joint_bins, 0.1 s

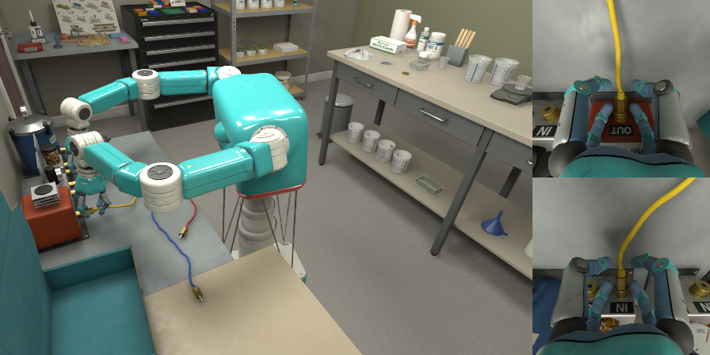R joints 95 23 -75 51 87 -81 -12, 628 -72 49, 17 5 -99, 51 85 12, 39, tips 0 -26 123, 26 0 123, 0 27 123, -26 0 123. L joints 87 43 -70 82 -98 89 -154, 568 167 50, 14 4 -99, -85 52 -10, 39, tips 0 26 123, 26 0 123, 0 -26 123, -26 0 123. Torso joints 317. Base. Camera 336 1087 768, -26 -77 -58, -96 29 5

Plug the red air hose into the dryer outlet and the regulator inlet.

129 130 129 131 128 127 130 75 128 128 128 128 128 128 128 128 128 128 128 128 129 129 128 130 129 129 129 74 128 128 128 128 128 128 128 128 128 128 128 128 128 128 128 128
